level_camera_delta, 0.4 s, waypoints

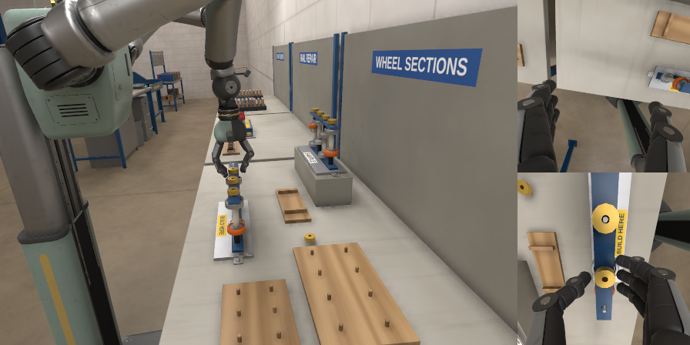R -89 314 893, 1 100 0, -99 1 -16, 36, tips 0 -28 145, 23 26 147, 0 26 147, -23 26 146. L -126 187 1244, 0 100 0, 18 0 -98, 126, tips 0 76 145, 23 -74 147, 0 -74 147, -23 -74 147. Base. Camera 488, -2 35 94, 100 5 0

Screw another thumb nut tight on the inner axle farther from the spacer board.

R499500501499393500501t500500500i500500500m500500500 L500500500 B500500500
